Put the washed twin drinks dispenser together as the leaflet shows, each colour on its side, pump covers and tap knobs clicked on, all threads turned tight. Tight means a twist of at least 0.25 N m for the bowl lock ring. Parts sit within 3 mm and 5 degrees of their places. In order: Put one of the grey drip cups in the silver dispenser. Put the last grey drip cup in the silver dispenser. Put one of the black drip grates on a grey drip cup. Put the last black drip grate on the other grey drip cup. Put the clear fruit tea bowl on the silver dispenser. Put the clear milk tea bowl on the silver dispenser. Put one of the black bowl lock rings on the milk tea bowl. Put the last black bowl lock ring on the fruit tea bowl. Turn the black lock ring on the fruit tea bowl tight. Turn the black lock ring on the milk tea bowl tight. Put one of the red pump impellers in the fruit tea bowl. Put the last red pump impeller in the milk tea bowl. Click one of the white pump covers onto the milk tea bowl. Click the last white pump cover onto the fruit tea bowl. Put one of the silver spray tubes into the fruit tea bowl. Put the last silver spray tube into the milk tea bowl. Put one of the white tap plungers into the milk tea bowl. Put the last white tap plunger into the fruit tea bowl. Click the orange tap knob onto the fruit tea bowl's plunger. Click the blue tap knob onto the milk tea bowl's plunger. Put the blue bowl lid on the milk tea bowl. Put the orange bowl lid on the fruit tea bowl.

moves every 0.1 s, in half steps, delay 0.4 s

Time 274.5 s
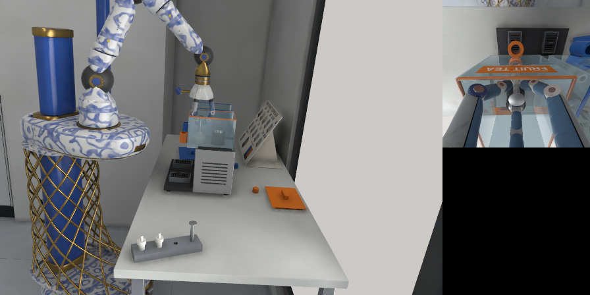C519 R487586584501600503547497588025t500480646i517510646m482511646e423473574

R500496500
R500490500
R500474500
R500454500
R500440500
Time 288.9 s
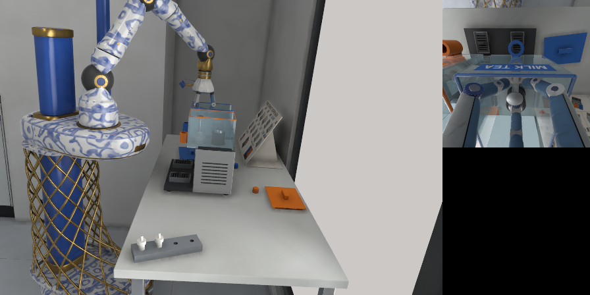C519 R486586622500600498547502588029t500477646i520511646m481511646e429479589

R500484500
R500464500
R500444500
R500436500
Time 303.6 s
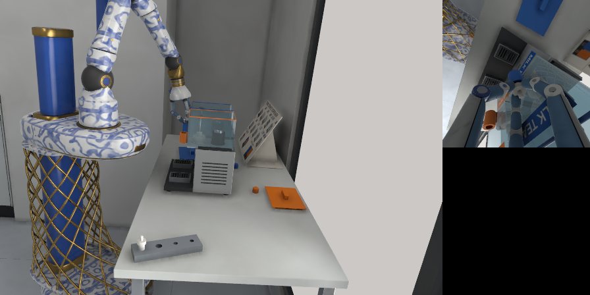C519 R469596622523597500597477503018t500488645i517509647m483510647e412473590

Rt500499500i501501500m499501500
Rt500498500i501501500m499501500
Rt500498500i502501500m499501500
Rt500493500i504503499m496503499
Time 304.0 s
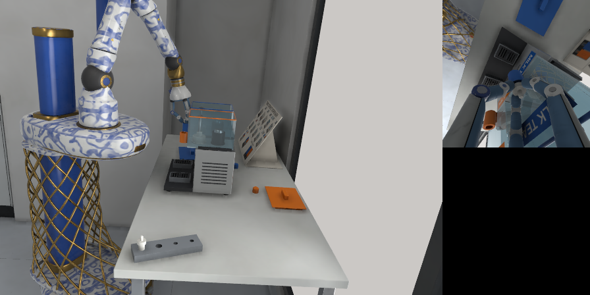C519 R469595622523597500597477503020t500487646i518510648m481510647e412473590

Rt500489500i506504499m494504499
Rt500490500i504502499m496503499
Rt500493501m499501500
Ri501501500
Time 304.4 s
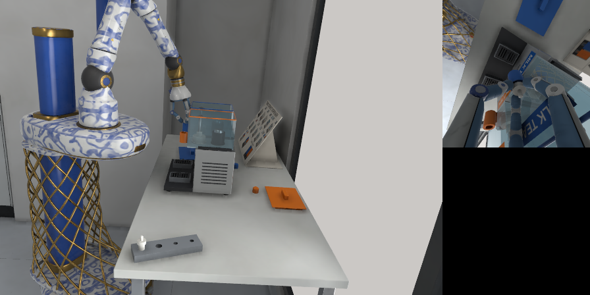C519 R469595622523597500597477503026t500484646i520511648m479511647e412473590

R500496500i501502500
R499490499m500501500
R496476499
R492464500
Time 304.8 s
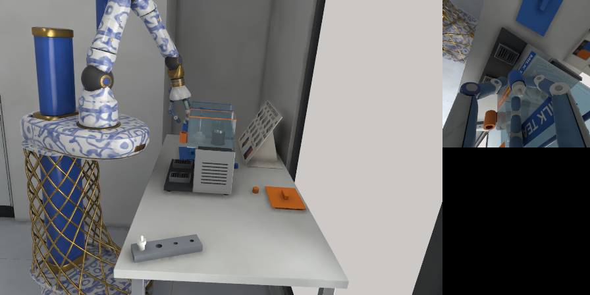C519 R468595622523597500597477503037t500473647i523512646m476513646e412473590

R484452501
R477448500i499499500
R482460498
R489476500
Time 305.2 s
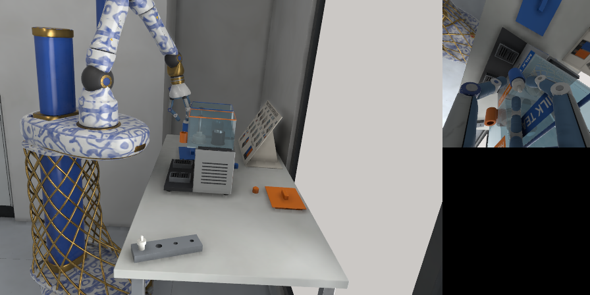C519 R468591622524597500597476503039t500473647i524514646m476514646e409471587

R496490501
hold
hold
hold
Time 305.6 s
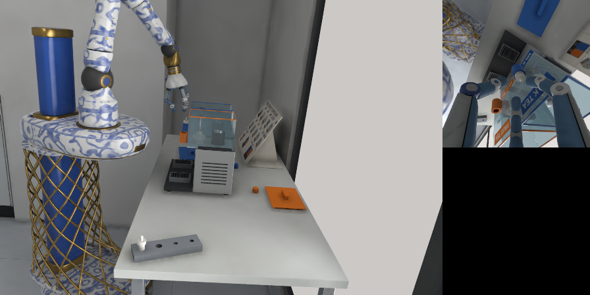C519 R464582621524597500597476503038t500473647i523514646m476514646e403469580

R490488496t500494500i505503500m496502500
R480476488500502500500t500489500i510506500m491505500
R488456479500506500500t500485500i514508500m487508500
R506444469500508500500t500483500i516509500m485509500
R535442453500510500500t500486500i513507500m487508500
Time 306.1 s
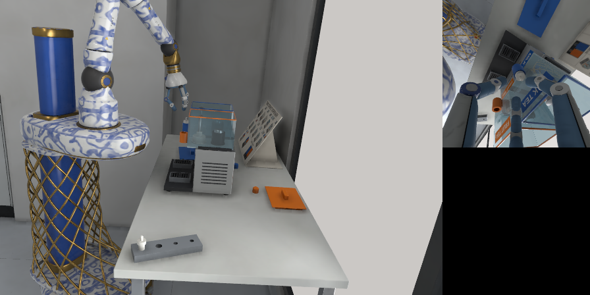C519 R463581621523597500597477503040t500472647i524514646m475514646e402469579

R561448436500510500500
R575466422500510500500
R579480409m498501500
R574488401499504499500
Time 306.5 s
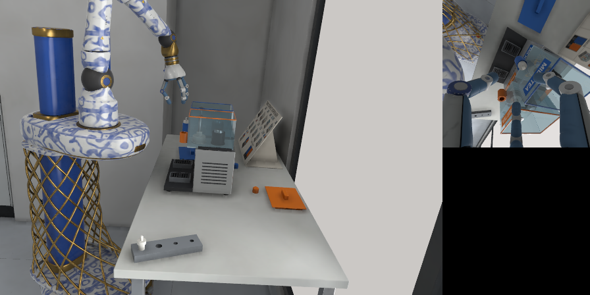C519 R464570614524597499597476497078t500452647i541523647m460523647e396468570

R566490392499502499500
R550494388499498499500
R536500385499496499500
R522512382499494499500
